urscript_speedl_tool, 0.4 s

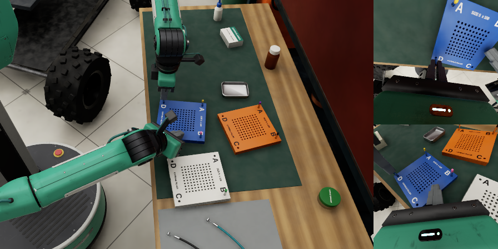R 14 864 617, 48 61 63, 79 0 -61, 0. L -36 840 752, -9 100 0, 2 1 -100, 5. Camera 1756, 3 80 60, 100 -4 0

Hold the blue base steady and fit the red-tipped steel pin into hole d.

speedl(in_tool([0.000, 0.000, 0.000, 0.00, 0.00, 0.00]), a=5) # right
rq_move(255) # right
speedl(in_tool([0.001, -0.001, 0.015, 0.00, 0.00, 0.00]), a=5) # left
rq_move(255) # left
